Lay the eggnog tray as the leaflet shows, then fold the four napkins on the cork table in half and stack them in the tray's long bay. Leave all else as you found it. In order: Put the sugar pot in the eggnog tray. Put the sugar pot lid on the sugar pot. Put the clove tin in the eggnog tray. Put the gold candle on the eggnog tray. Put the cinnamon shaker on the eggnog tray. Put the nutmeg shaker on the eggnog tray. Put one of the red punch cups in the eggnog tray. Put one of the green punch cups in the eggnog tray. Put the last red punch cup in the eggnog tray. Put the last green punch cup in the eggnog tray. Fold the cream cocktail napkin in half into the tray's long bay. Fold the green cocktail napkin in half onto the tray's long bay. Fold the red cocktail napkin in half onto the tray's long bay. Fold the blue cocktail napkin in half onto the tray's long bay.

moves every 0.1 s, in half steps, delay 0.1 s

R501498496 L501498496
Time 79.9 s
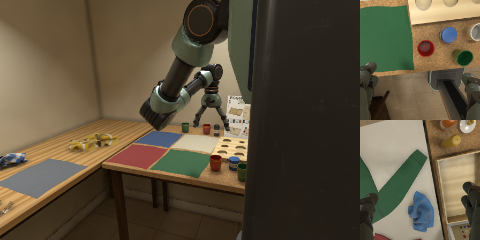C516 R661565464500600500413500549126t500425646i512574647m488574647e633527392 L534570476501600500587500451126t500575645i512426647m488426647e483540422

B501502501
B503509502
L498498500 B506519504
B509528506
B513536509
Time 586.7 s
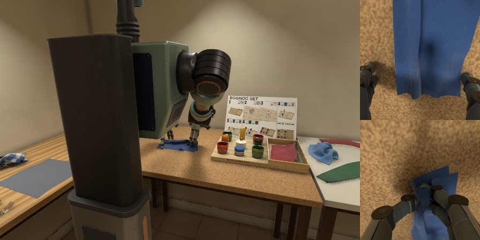C516 R519618546484599502462496408000t500495646i512507648m488509648e521552465 L477621558502600504470505405126t500573646i512426647m488426647e442565483

L504502493
L504502493t500502499
L504502493t500503499
L504502493t500503498
hold
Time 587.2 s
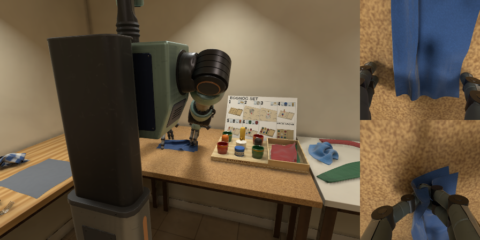C516 R519618546484599502462496408000t500495646i512507648m488509648e521552465 L477621557502600504470505405126t500573647i512426647m488426647e442565482

Lt500503498
hold
hold
L499494496
L499490496
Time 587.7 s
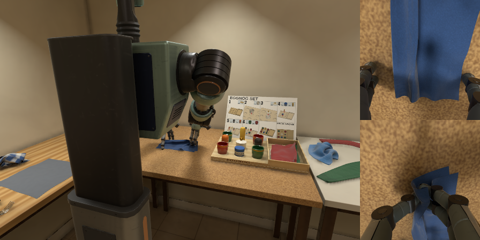C516 R519618546484599502462496408000t500495646i512507648m488509648e521552465 L478621557502600504470505405126t500575645i512426647m488426647e443566482

L500486498t500501500
L500486498t500499501
hold
L499496498
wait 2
L498498500t500491500i500509500m500509500
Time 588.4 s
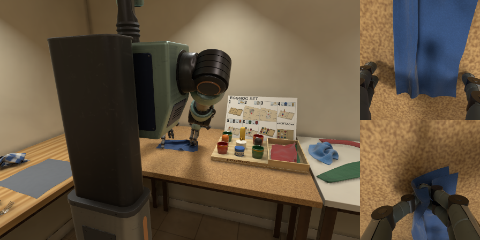C516 R519618546484599502462496408000t500495646i512507648m488509648e521552465 L478619557502600505470505405126t500575646i512426647m488426647e443566482

L500498502t500488500i500512500m500512500
L499496504m500511499
L499496504t500491499i500510499m500510499
L499496504t500493500i500510500m500511500
Lt500494500i500511500m500512500
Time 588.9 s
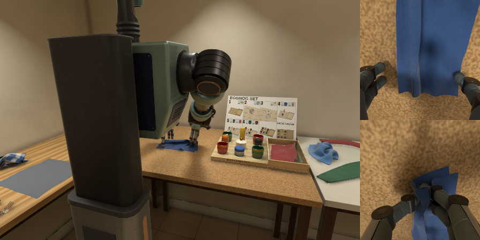C516 R519618546484599502462496408000t500495646i512507648m488509648e521552465 L478619558502600505470505405103t500561646i512441647m488441646e443565483

L500498502t500494500i500511500m500513500
L499498504t500493500i500511500m500512500
L499496504t500493500i500511500m500512500
L500496502t500492500i500511500m500512500
L500498502t500492500i500512500m500512500
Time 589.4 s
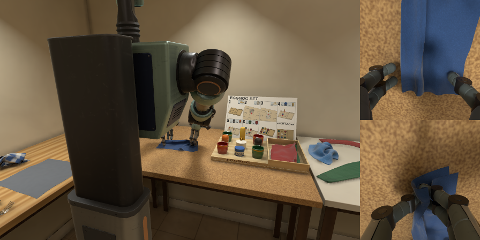C516 R519618546484599502462496408000t500495646i512507648m488509648e521552465 L478619559502600505470505405077t500552646i512456647m488459647e442564484

L500498502t500491500i500512500m500511500
L500498502t500491500i500505500m500505500
L499496504t500491500i500505500m500504500
L499496504t500489500i500504500
L500496502t500498499i500503499m500503499
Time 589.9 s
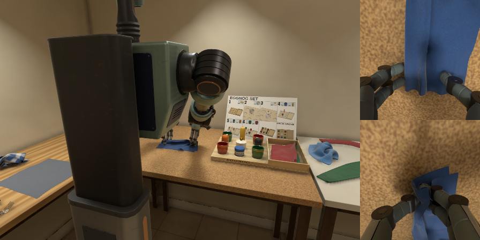C516 R519618546484599502462496408000t500495646i512507648m488509648e521553465 L478619561502600505470505405053t500539646i512468647m488470647e442563485

L498498501t500492498i500509498m500509498
L498498501t500498500i500501500m500501500
L500498502t500491499i500505499m500504500
L499496504t500498501i500497501m500496501
L499496504
